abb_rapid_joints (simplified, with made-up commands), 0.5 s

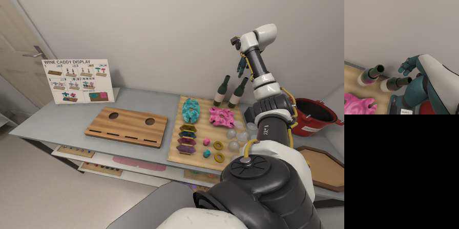R joints 40 71 70 38 -91 30, 381 -749 289, -8 2 -100, 53 -84 -6, 56, tips 15 12 124, 24 82 125, 6 82 125, -10 40 66, -21 39 59. Torso joints 323. Base. Head -35 45. Camera 83 -53 622, 54 -40 -74, -57 -82 3
MoveAbsJ [39.6,71.3,70.4,38.4,-91.4,29.7], v10, fine, tool0;
g_MoveTo 55.6;
Set_thumb [15.0,11.6,124.5];
Set_index [23.8,81.9,125.4];
Set_middle [6.1,82.5,125.4];
Set_ring [-10.0,40.3,66.5];
Set_little [-21.4,38.9,59.2];
Set_torso [322.6];
Set_base [0.0,0.0,0.0];
Set_head [-34.8,44.9];

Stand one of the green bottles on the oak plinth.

MoveAbsJ [53.2,68.1,48.6,32.9,-78.5,11.5], v200, fine, tool0;
g_MoveTo 56.0;
Set_thumb [15.1,11.3,124.5];
Set_index [23.8,82.1,125.4];
Set_middle [6.0,82.2,125.4];
Set_ring [-10.3,40.1,66.1];
Set_little [-21.1,38.9,59.1];
Set_base [-0.1,0.0,0.0];
